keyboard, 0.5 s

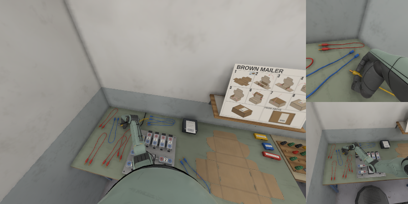R -283 895 558, -31 94 -13, -38 0 93, 3, tips 22 39 128, 24 69 131, 8 52 82, -13 49 73. Base. Head 7 46. Camera 893, 0 72 70, 100 0 0

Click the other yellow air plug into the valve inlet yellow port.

> z15 thumb 0 -8 1 index -1 10 0 middle 0 1 7 ring 0 0 5
